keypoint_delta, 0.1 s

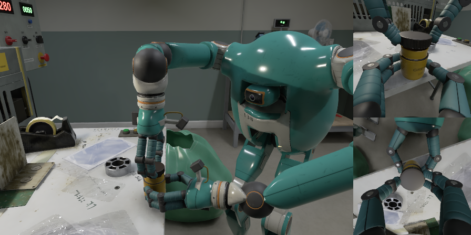R -57 296 493, -1 100 -1, -24 -1 -97, 44, tips 0 -32 145, 12 30 147, -12 30 147. L -52 354 488, -92 14 38, 38 -1 93, 45, tips 0 34 145, 12 -28 146, -12 -28 146. Camera 381, 0 33 94, 100 1 0

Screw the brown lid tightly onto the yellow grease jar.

R500505500496500485504500515t500527490i500478493m500478494 L500500500494500487505500514t500473491i500521494m500522494
